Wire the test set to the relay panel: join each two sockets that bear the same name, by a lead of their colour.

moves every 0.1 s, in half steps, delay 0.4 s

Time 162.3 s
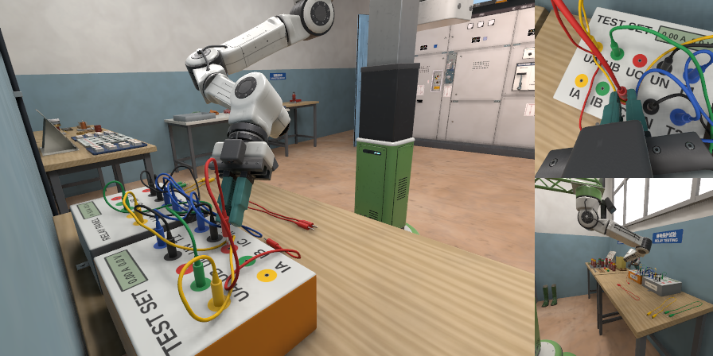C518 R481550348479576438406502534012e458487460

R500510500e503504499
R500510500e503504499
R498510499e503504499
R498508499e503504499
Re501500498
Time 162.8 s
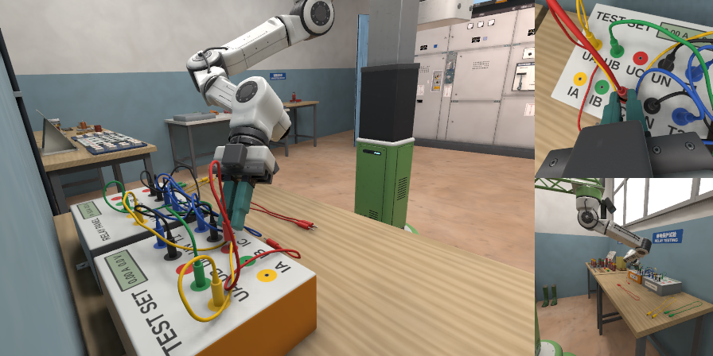C518 R481552349479576438406502534012e459489460

hold
hold
R500512500
R499522502
R501532503
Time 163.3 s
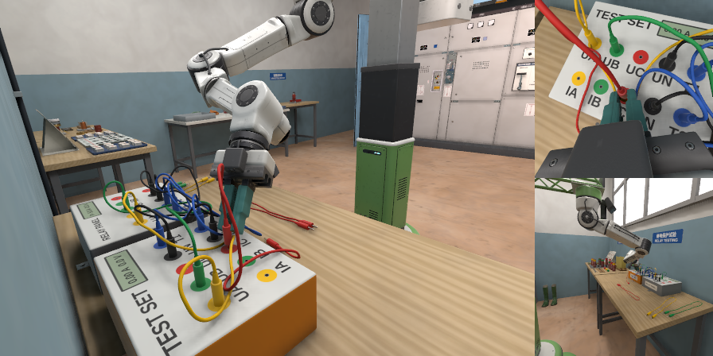C518 R481554348479576438406502534012e459489460

R501534504
R501534504
R501522503
R501514503
R499504502e497486490
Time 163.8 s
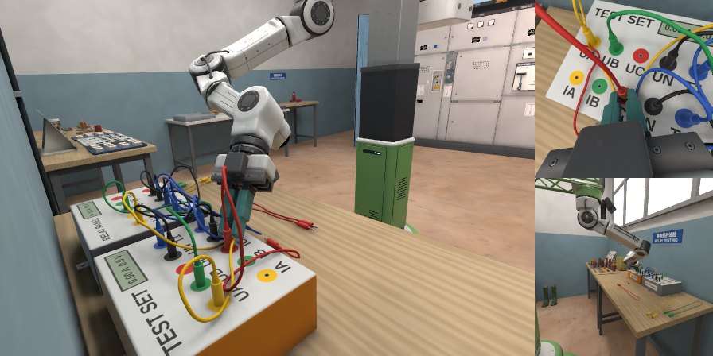C518 R481556348478574437406502534012e460491460

R500500500505502498500e497486490
R500498500
hold
hold
hold
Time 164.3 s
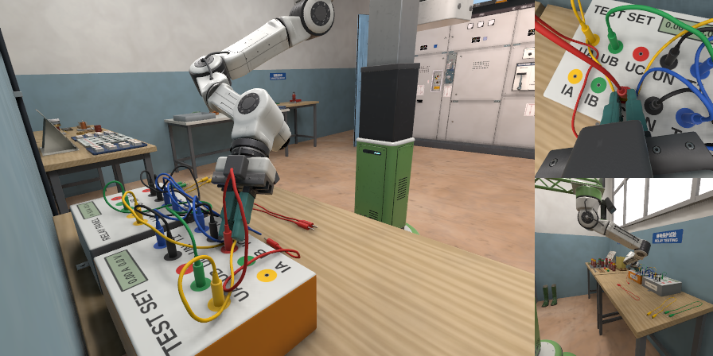C518 R481557348479575437406502534012e460492460

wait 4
R500498500500500500510
hold
hold
hold
R499500502
hold
hold
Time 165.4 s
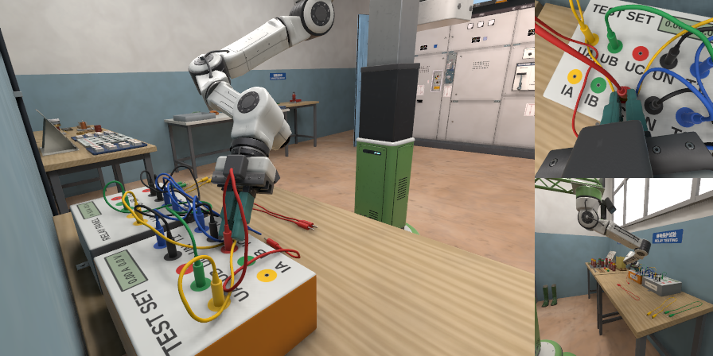C518 R481557348479576438406502535012e460491460

hold
hold
hold
R502500501
hold
hold
R500500500
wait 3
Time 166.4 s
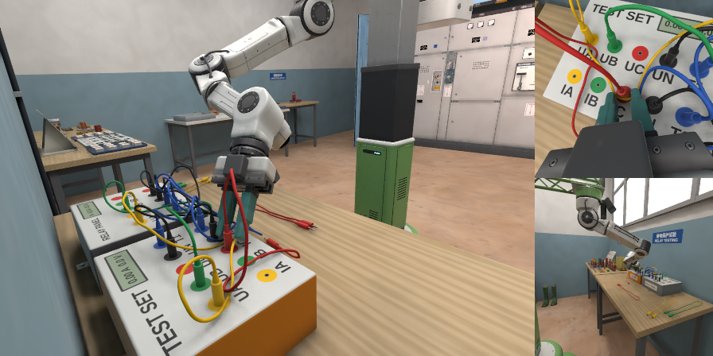C518 R481557349479576438406502535022e460491460

R505472515
R510440527e476468519
R510406527e470444513
R512394519506496502500e471422498
R521412520524488504500e480400474
R530444523540480508500e495386449
R536488525549476511500e515408433
R536520523552474510500e530434428
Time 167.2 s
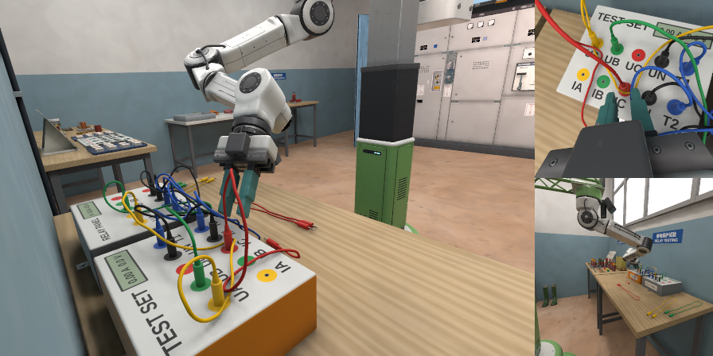C518 R483545353479576438406502535022e456485462

R534538523552474510500
R530542523551474512500
R530542523551476512500
R528540523552476510500
R528538523552474510500
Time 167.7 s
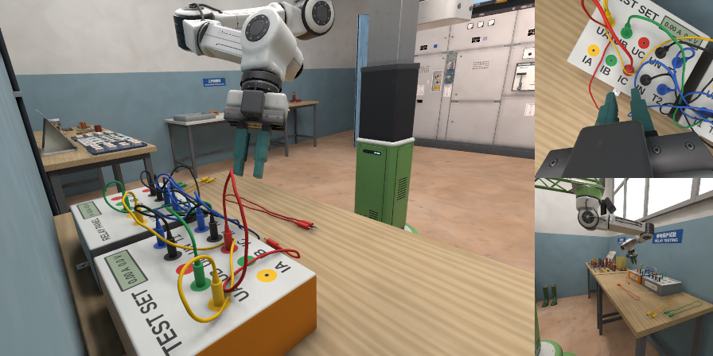C518 R490535358481591463402486516022e456462450

R528538523551474512500
R527538520551476512500e581520433
R525536519551476512500e588526436
R525534519551474512500e595534442
R524536521551474512500
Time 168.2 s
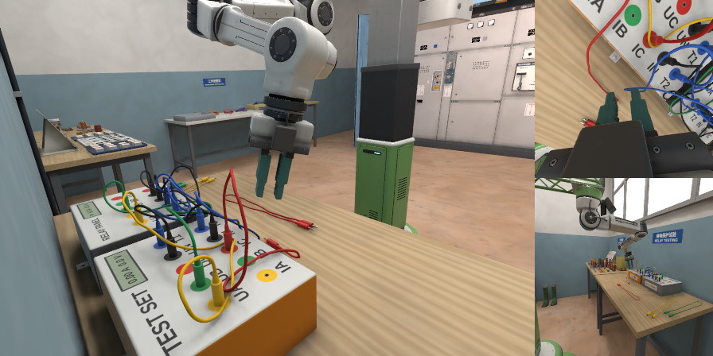C518 R498546364476597503404477484022e470459432

R520536522549474511500
R515538522549476511500
R507540524547476512500
R500542523543478511500
R491544525530484506500
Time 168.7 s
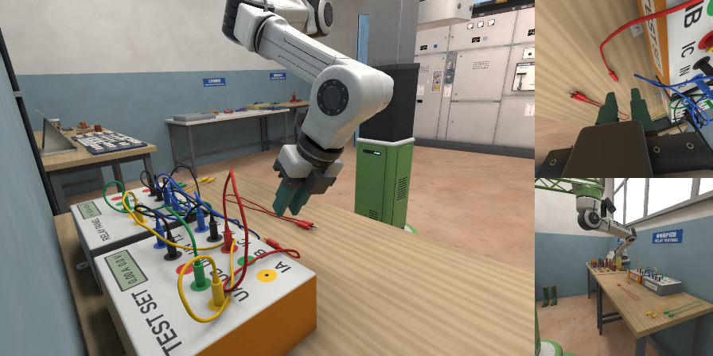C518 R504556370462584539414483452022e494467416

R486542523516492503500
R487526512
R497510503
hold
R500500500
